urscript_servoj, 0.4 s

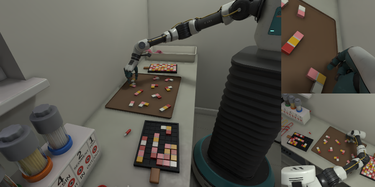R joints 1 68 64 95 -49 -43, 384 -662 51, 2 0 -100, 99 13 2, 39, tips 15 10 124, 15 83 126, 6 44 75, -10 40 67, -21 39 60. Torso joints 364. Base. Camera 968 80 526, -56 -64 -53, -72 69 -7
servoj([0.0164, 1.1941, 1.1241, 1.6644, -0.8553, -0.7426])
rq_move(152)
set_thumb([0.015, 0.010, 0.124])
set_index([0.015, 0.083, 0.126])
set_middle([0.006, 0.044, 0.075])
set_ring([-0.010, 0.040, 0.067])
set_little([-0.021, 0.039, 0.060])
set_torso([0.364])
set_base([0.000, 0.000, 0.0000])

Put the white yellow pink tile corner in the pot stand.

servoj([0.0741, 1.1432, 1.0857, 1.6035, -0.8850, -0.7697])
